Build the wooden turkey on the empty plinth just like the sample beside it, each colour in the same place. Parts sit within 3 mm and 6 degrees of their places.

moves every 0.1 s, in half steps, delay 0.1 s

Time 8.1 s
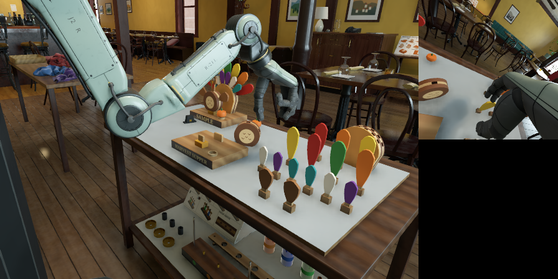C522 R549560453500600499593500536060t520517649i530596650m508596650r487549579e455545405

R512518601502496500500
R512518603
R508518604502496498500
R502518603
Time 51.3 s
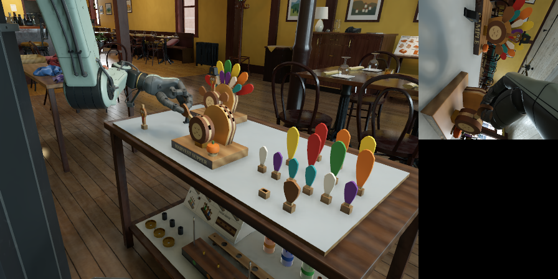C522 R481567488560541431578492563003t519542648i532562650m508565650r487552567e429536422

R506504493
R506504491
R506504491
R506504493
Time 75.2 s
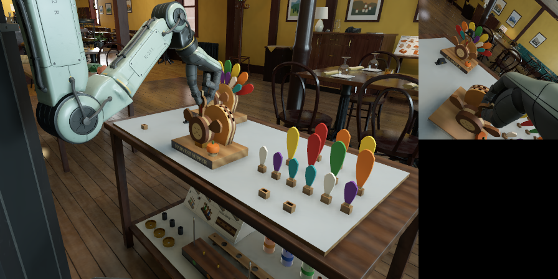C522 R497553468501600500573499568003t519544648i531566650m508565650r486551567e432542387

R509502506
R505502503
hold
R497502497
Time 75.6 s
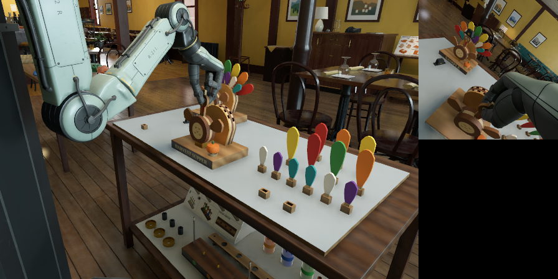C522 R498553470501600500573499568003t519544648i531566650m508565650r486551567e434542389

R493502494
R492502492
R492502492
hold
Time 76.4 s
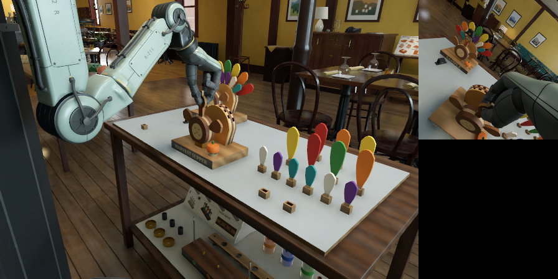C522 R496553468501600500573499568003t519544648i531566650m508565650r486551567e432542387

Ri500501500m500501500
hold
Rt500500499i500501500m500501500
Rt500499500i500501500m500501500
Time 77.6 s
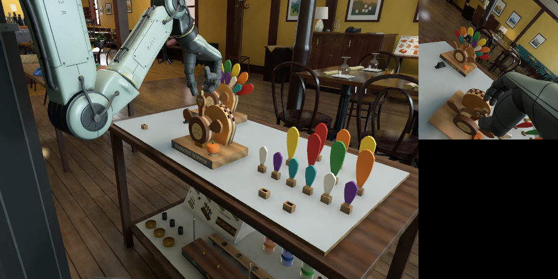C522 R496544469502600500573499569038t519528648i531584650m508585650r486548579e436542391

R491484551500478502500r500500501
R489502569500470502500
R487514575500466500500
R485518579500464500500
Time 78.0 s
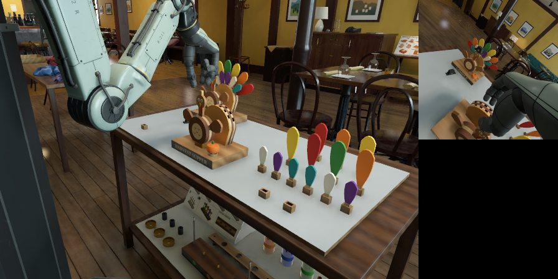C522 R494541481501600500558500581039t519527648i531585650m508585650r487548580e442541400

R485520577500466500500
R487522579502466500500
R487522579502464500500
R485522577502464500500
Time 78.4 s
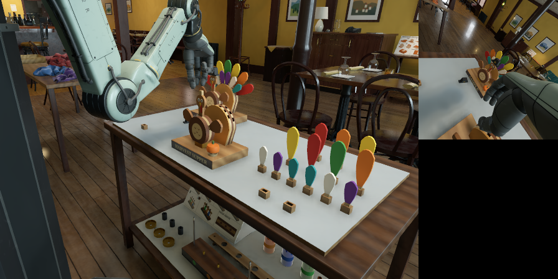C522 R491546499501600499534501594039t519527648i531585650m508585650r487548580e446539409

R485522577502466500500
R487520575502468502500
R487520575502466502500
R485522577502466500500
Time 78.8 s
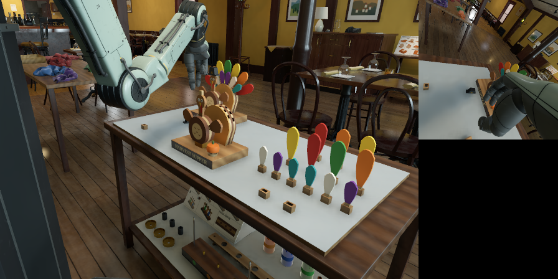C522 R488550516501600499508501600039t519527648i531585650m508585650r487548580e451535419

R485522577502466500500
R487522577502466500500
R487522579502464500500
R487522577504466501500
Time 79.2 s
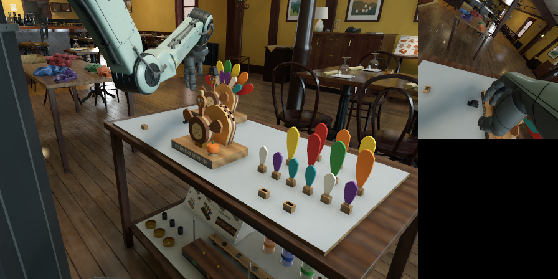C522 R484555533501600498481502598039t519527648i531585650m508585650r487548580e456528432

R488526571504470501500
R488534563502472500500
R492552545502480500500
R496570526502488500500
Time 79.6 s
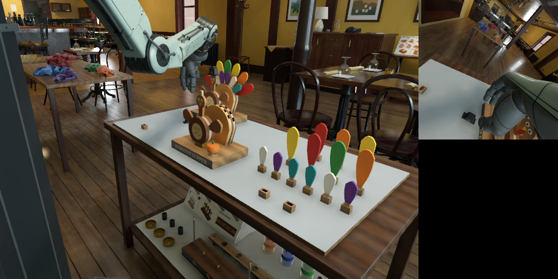C522 R482562548500600499459501591039t519527648i531585650m508585650r487548580e461518446

R500586510
R502588502
R501570496
R501546496
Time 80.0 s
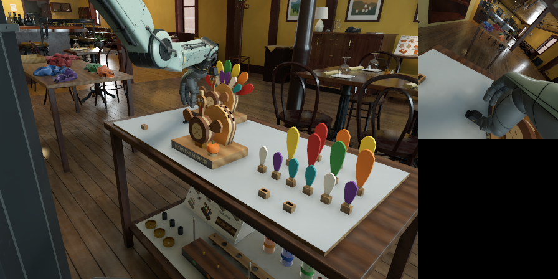C522 R481580551500600499456501590039t519527648i531585650m508585650r487548580e462515449

R500524498
hold
hold
hold
R500510498
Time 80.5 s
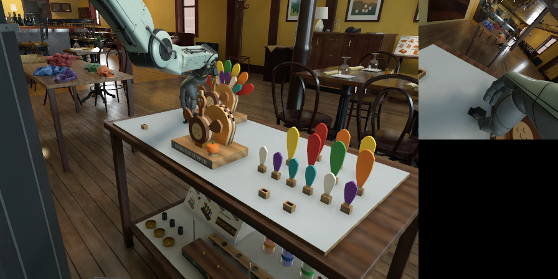C522 R481584551500600500456500590039t519527648i531585650m508585650r487548580e462515449

R502520500500498500500
R502532500
R502540500
R500536500
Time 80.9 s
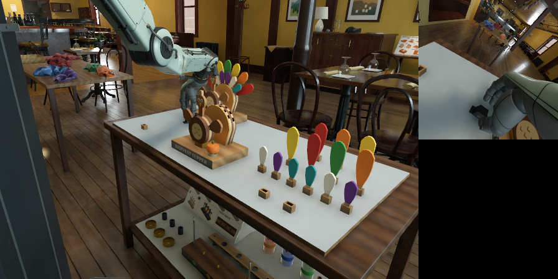C522 R482589551500600500455500589039t519527648i531585650m508585650r487548580e463513450

R500522500
R500512498
hold
hold
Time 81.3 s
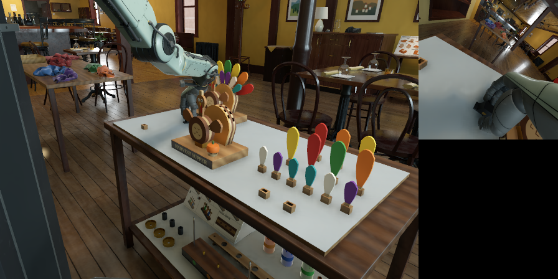C522 R482594551500600499455500589039t519527648i531585650m508585650r487548580e464511452

hold
Rt500501500i500499500m500499500
Rt500504500i500496500m500496500
hold
Rt500504500i500496500m500496500
Rt500503500i500496500m500496500
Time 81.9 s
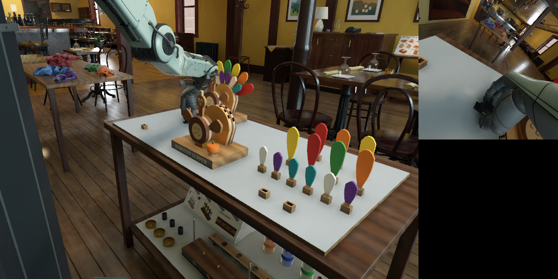C522 R482594551500600500455500589032t519530648i531582650m508582650r487548580e464511452

Rt500503500i500496500m500496500
Rt500503500i500496500m500495500
Rt500503500i500496500m500495500
Rt500504500i500496500m500495500
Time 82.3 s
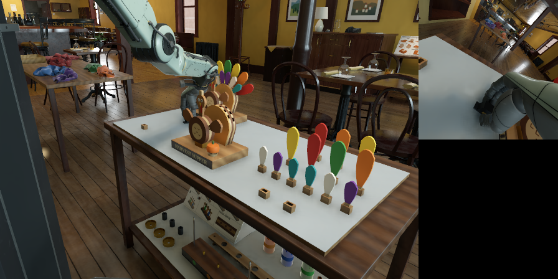C522 R482594551500600500455500589024t519534648i531577650m508577650r487548580e464511452

Ri500496500m500495500
Rt500501500i500496500m500495500
Rt500503500i499499500m500499500
Rt501510497i499497499m500497498r500501497
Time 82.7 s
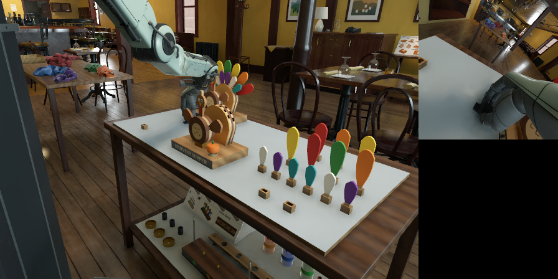C522 R482594551500600500455500589018t519536649i531573650m508572650r487548580e464511452

Rt502517495i499495498m499495497r500500496
R500498500t502518494i499493497m499493496
R500494500t501517495i499491497m499491496r500500497
R500490500r500500497
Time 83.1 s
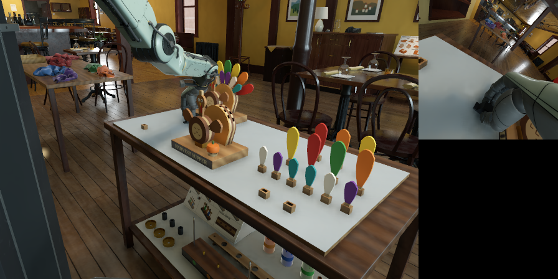C522 R482594551500600500455500589015t520539648i531573650m508572650r487548576e464511452

R500486500r500500497
R498484500r500501497
R498486500r500501497
R500488500
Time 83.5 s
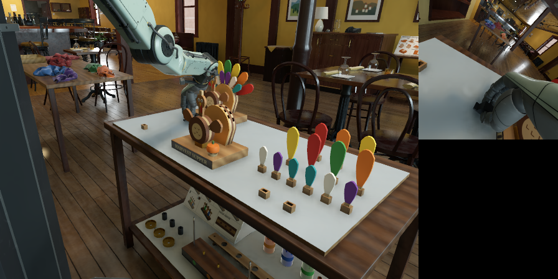C522 R482591551500600500455500589015t520538648i531573650m508572649r487549572e463513451

Rr500501497
hold
hold
R500498500r500502498
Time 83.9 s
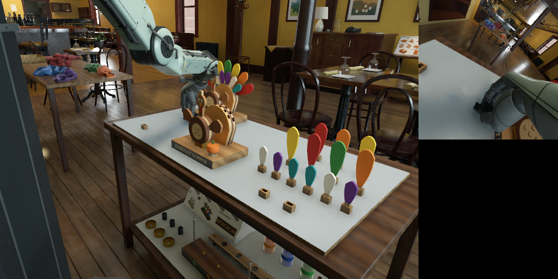C522 R482590551500600500455500589015t520538648i531573650m508572649r486550569e463513451

hold
hold
R500490500e498490498
R500472500e500474498
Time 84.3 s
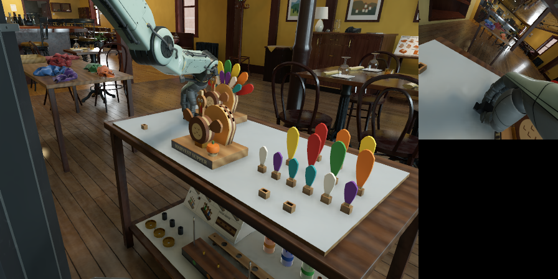C522 R482590551500600500455500589015t520538648i531573650m508572649r486552567e463513451

R500460500e500464498
R500458500e498462498
R500466500e500462500
R500482500e500474500
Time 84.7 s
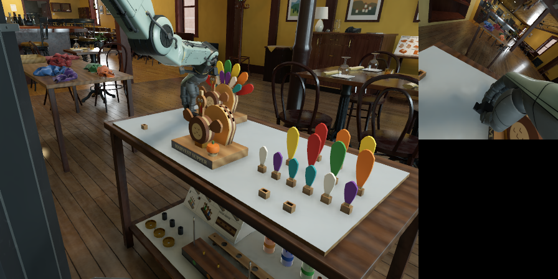C522 R482581551500600500455500589015t520538648i531573650m508572649r486552567e463506450

Re500492500
hold
hold
hold
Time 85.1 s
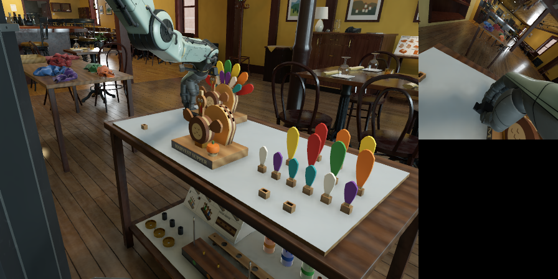C522 R482580551500600500455500589015t520538648i531573650m508572649r486552567e463503451

R500482498
R500462498
R501436496
R500422490500504500500
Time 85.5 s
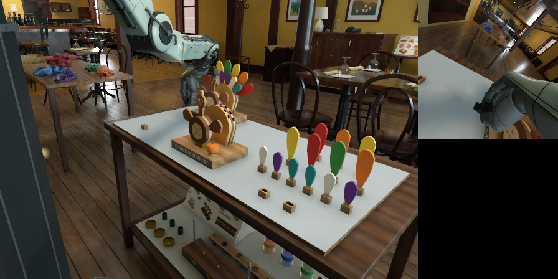C522 R482574550500600500455500589015t520538648i531573650m508572649r486552567e463505449

R504430474500512500500
R507446459500518500500
R508460446500524500500
R510470435498530500500
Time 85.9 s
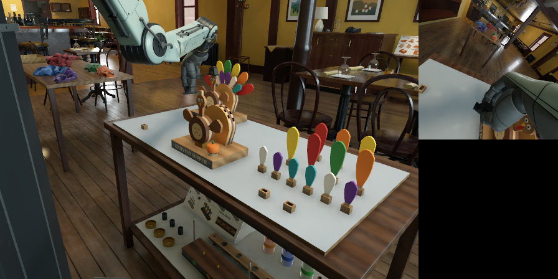C522 R483560544501600501465499594015t519538648i531573650m508572649r486552567e460511442

R512476427498534500500
R513476423500536500500
R514474419500536502500
R514474419498536502500
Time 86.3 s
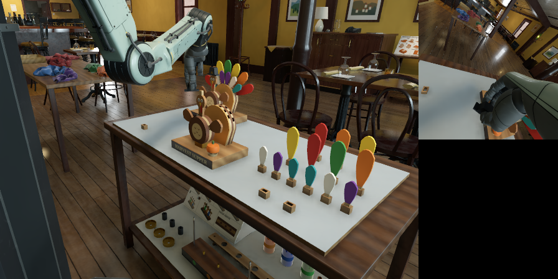C522 R486554527501600501491499600015t519538648i531573650m508572649r486552567e454521427

R513474421498536500500
R513474423498536500500
R513474423498536500500
R515474423498536500500
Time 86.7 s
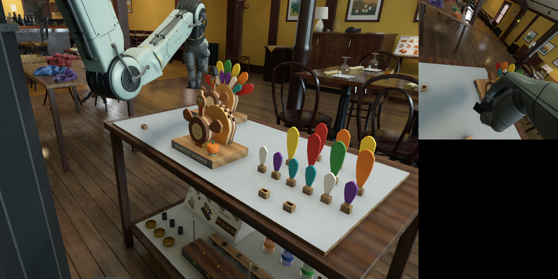C522 R489547510501600501518499598015t519538648i531573650m508572649r486552567e448527414

R515474421498536500500
R514474419498536500500
R514474419498538500500
R513474421498538500500
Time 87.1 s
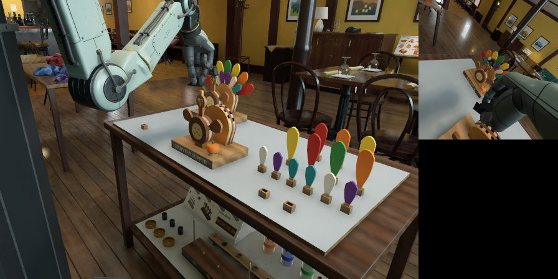C522 R492541492501600501545498589015t519538648i531573650m508572649r486552567e443531403

R515474421498536500500
R515476421498536500500
R512486427498534502500
R511500441498528502500
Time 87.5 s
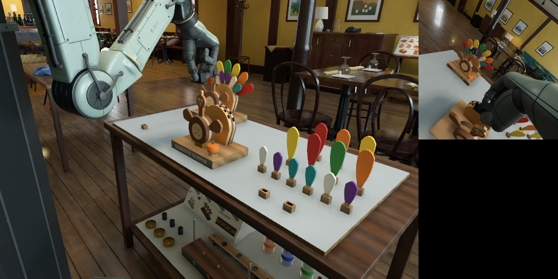C522 R495536475502600501568498573015t519538648i531573650m508572649r486552567e438532395

R509512461498518500500
R504516482498508500500
R501512496
R500506500t500516495i498491497
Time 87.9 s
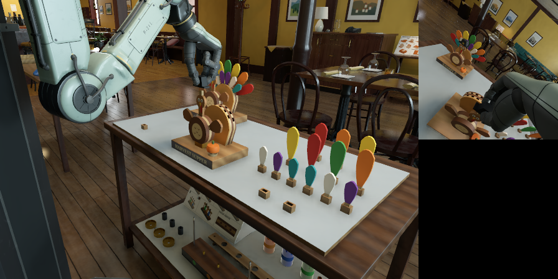C522 R496538468501600501576499565015t519538648i531573650m508572649r486552567e434532390

hold
hold
hold
R502504498
R502508498502500500500
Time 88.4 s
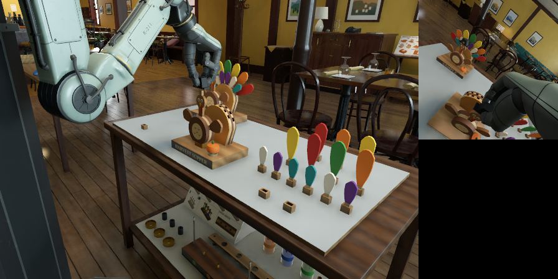C522 R496538468501600500576499565015t519538648i530572650m508572649r486552567e434532389

R500508498504500501500
R500508500
R500510500
R500510500
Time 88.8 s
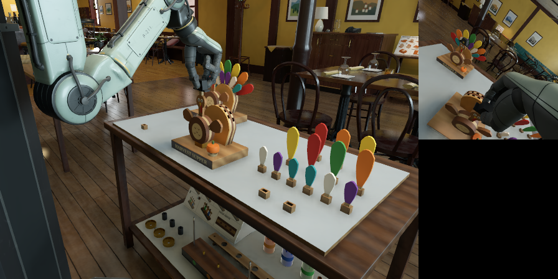C522 R496540468501600502576498565015t519538648i530572650m508572649r486552567e433532388

R500508500
R500508500
R500508500
R500508500
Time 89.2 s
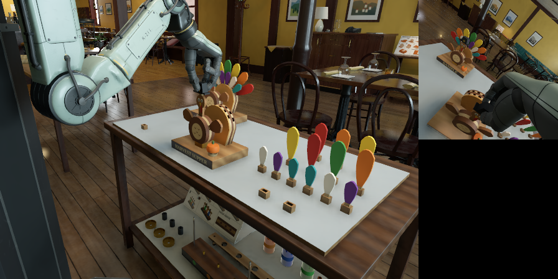C522 R496542468501600502576498565015t519538648i530572650m508572649r486552567e432532387

R500508500
R500508500
R500506500
hold
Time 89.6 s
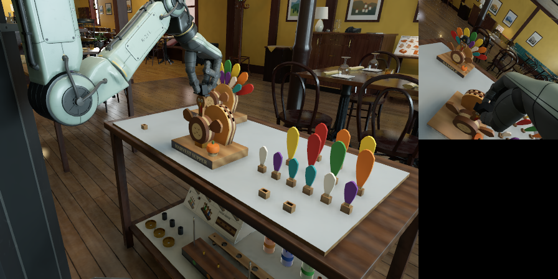C522 R496544468501600502576498565015t519538648i530572650m508572649r486552567e431532386

R500504498500500500500
hold
R500504500t501513497i499493498m500493498
Rt500505499i500497499m500497499
R500502500t500499500i500501500m500501500
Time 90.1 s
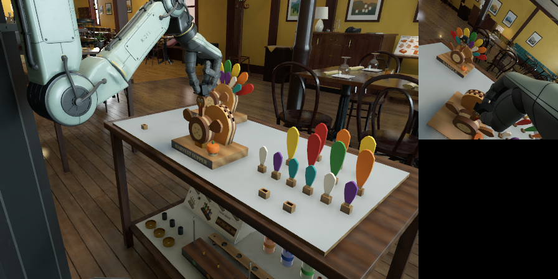C522 R496544468501600502576498565015t519538648i530572650m508572650r486552567e431532385

hold
Ri500501500m500501500
Rt500500499i500501500m500501500
Rt500498500i500503500m500503500
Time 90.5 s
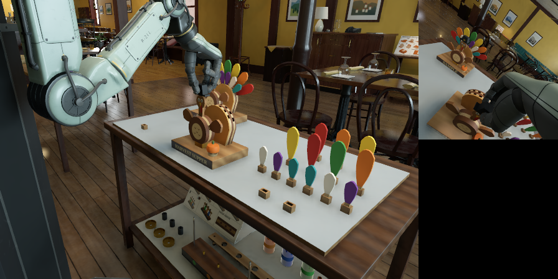C522 R496544468501600502576498565019t519536648i530574650m508574650r486552567e431533385

Rt500493500i500507500m500508500r500499503
Rt501491500i500509500m500510500r500498506
R500492500t501494500r500499506
R500480498i500504500r500499507
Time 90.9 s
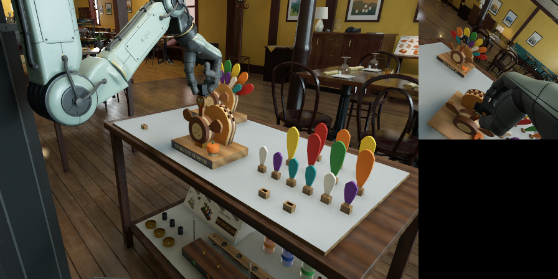C522 R496544468501600502576498565035t519529648i530582650m508583650r487550571e431532385

R502460490r500499506
R507448477r500498505
R519460453
R530484431
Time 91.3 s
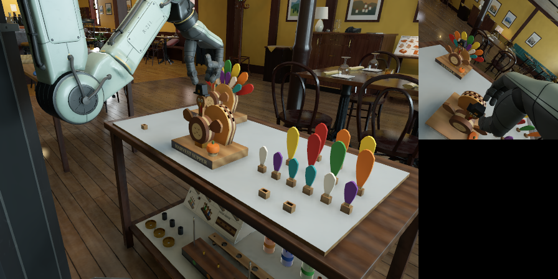C522 R498535464501600502576497565038t519528648i530585650m508585650r487549579e433532388

R539512418r500500501
R545534418
R556548424498502500500
R564554432
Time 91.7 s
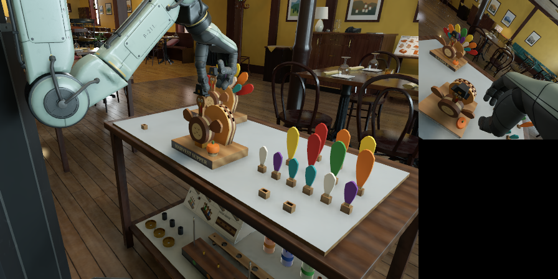C522 R507539446501600503576498565038t519528648i530585650m508585650r487548580e429532384

R571554438
R575554441498500500500
R576552443
R576552443496502499500
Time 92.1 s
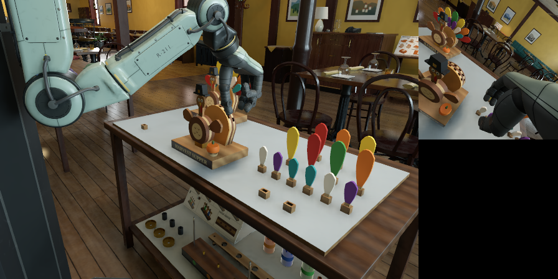C522 R523551432500600502576499565038t519528648i530585650m508585650r487548580e428532385

R579552448
R583552457
R589550469
R593548478
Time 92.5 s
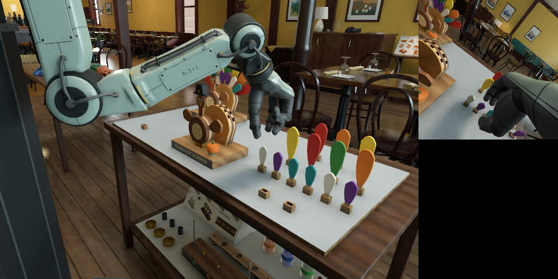C522 R541563421500600501576500565038t519528648i530585650m508585650r487548580e438532387

R583548488
R567552494
R542554497
R518552500
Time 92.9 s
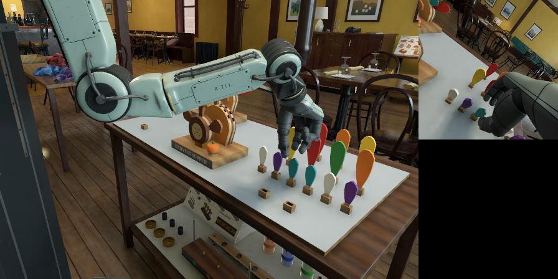C522 R557574418499600501576500565038t519528648i530585650m508585650r487548580e452530388

R505542503498500498500
R499528504
R498514502
hold
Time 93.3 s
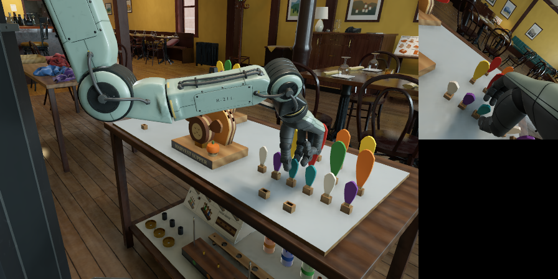C522 R558582418500600500576500565038t519528648i530585650m508585650r487548580e453530388

hold
R501500504m500499500
R503500507t500503500i500496500m500495500
hold
Rt500503500i500496500m500495500
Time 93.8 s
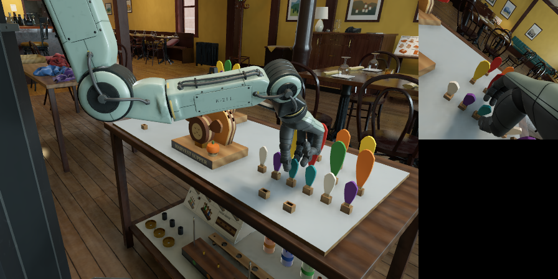C522 R559582419500600500576500565036t519528648i530584650m508583650r487548580e453530388

Rt500503501i500496500m500495500
Ri500496500m500495500
Rt500503500i500496500m500495500
Rt500505500i500496500m500495500
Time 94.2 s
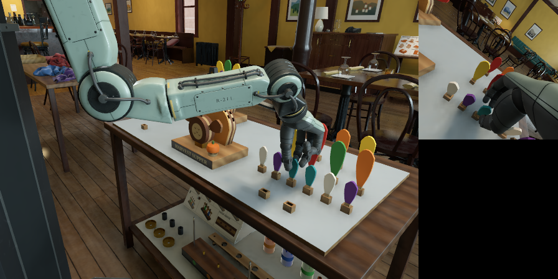C522 R559582419500600500576500565026t520532649i530578650m508576650r487548580e453530388

Rt500505500i500496500m500495500
Rt500505500i500496500m500495500
Rt500505500i500496500m500495500
Rt500505500i500496500m500495500
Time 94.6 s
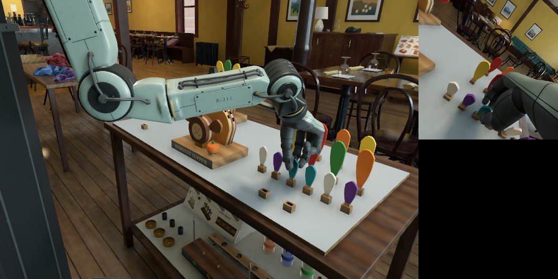C522 R559582419500600500576500565015t520538649i530573650m508570650r487548580e453530388

Rt500505500i500496500m500495500
Rt500505500i500495500m500495500
Rt500505500i500495500
Rt500500499i500495500m500500499
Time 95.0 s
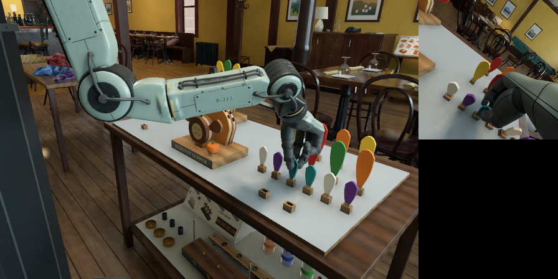C522 R559582419500600500576500565005t520543649i531568650m508565651r487548580e453530388

Rt500505498i500499499m500497498
R500500500t501513496i499496498m500493497r500500497
R500490500t502520493i498494497m499490495r500500496
R500474500t502521493i498492497m499490495
